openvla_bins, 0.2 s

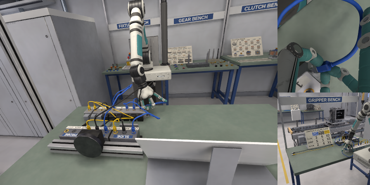R 78 96 817, 35 87 34, -16 42 -89, 11, tips 0 -15 132, 99 -32 141, 8 10 131, -5 11 130, -99 -33 140. Base. Camera 473, -11 -91 -41

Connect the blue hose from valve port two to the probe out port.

128 128 128 128 128 128 0 128 128 128 128 128 128 128 128 128 128 128 128 128 128 128 128 128 128
